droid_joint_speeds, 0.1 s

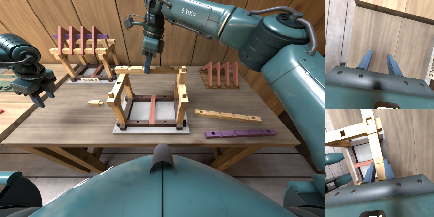R joints 103 2 -88 55 -72 87 -35, 539 65 204, 0 26 -97, 100 0 0, 23. L joints 124 71 -125 102 -102 96 115, 432 478 123, 2 40 -92, 100 -4 0, 44. Torso joints 283. Base. Head 0 48. Camera 108 0 429, 67 0 -74, 0 -100 0

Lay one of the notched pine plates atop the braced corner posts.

[0.00, 0.00, 0.00, 0.00, 0.00, 0.00, 0.00, 1.00, 0.00, 0.00, 0.00, 0.00, 0.00, 0.00, 0.00, 0.60, 0.000, 0.000, 0.000, 0.00, 0.00, 0.00]
